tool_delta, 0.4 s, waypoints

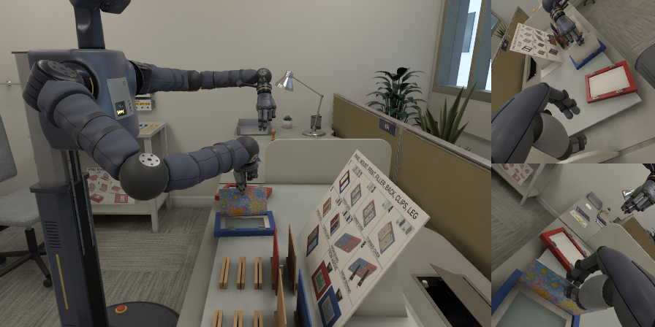R -15 403 1035, 4 98 21, -5 -21 98, 0, tips 15 42 124, 24 54 125, 7 53 125, -10 43 56, -22 42 51. L 65 275 1437, 0 100 0, -5 0 100, 32, tips 15 -23 124, 24 -70 125, 7 -71 126, -10 -40 66, -21 -39 59. Base. Camera 541, 0 29 96, 100 1 0

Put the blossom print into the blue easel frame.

R497501507499504500500t500498500i500502500m500502500r500499500l501499500 L500500500500500500499t500500500i500501500m500500500r500500500l500500500 B500500500
